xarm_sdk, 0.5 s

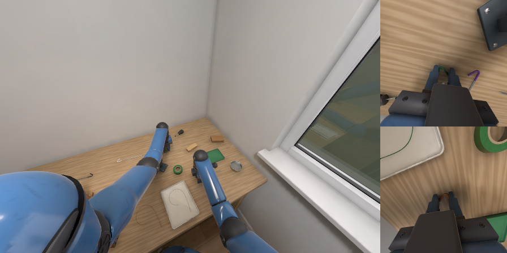R 506 90 792, 0 0 -100, 82 57 0, 26. L 657 383 792, 0 0 -100, -69 72 0, 26. Base. Head 17 40. Camera 110 25 1552, 73 23 -64, 30 -96 0
right.set_servo_cartesian([505.7, 90.4, 792.1, 179.9, 0.2, 125.0])
right.set_gripper_position(236)
left.set_servo_cartesian([656.6, 382.7, 792.1, -179.8, 0.0, -136.5])
left.set_gripper_position(236)
base.move(0.0, 0.0, 0.0)
head.move(17.2, 40.1)

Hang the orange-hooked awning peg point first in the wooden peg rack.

right.set_servo_cartesian([514.1, 61.6, 828.2, 179.5, 9.3, 109.0])
right.set_gripper_position(3)
left.set_servo_cartesian([675.5, 345.9, 839.4, -173.4, -2.1, -130.0])
left.set_gripper_position(0)
